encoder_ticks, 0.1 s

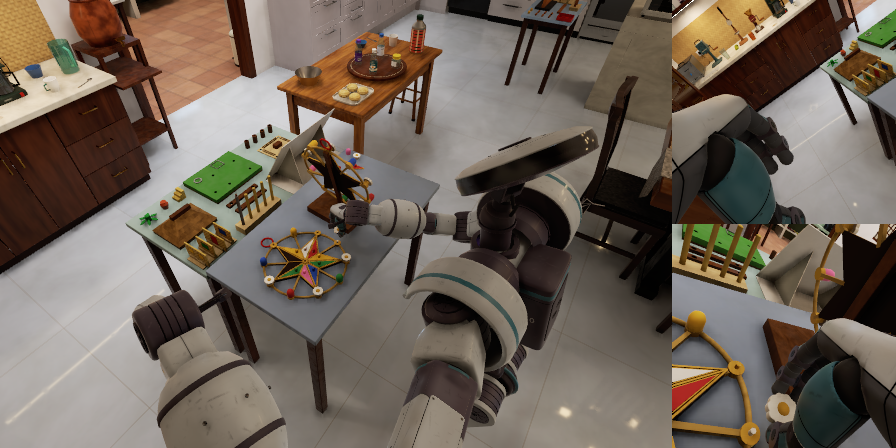R joints 34 31 -37 112 -2 -95 69, 656 -206 888, 9 -5 -99, 84 -54 11, 29, tips 21 32 153, 34 82 155, 9 81 154. L joints 77 108 -46 118 96 -66 15, 464 583 1333, 3 1 -100, -100 0 -3, 50, tips 21 -23 153, 34 -93 155, 9 -93 155. Torso joints 548. Base. Camera -61 690 2085, 44 -54 -71, -79 -62 -2
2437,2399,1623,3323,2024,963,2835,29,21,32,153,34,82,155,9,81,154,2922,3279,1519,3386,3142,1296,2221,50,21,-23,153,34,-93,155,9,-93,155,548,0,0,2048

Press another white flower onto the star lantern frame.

2493,2316,1641,3198,1993,939,2846,14,24,61,144,32,66,150,8,69,149,2923,3279,1517,3385,3143,1298,2220,51,21,-22,153,34,-93,155,9,-93,155,549,0,0,2048
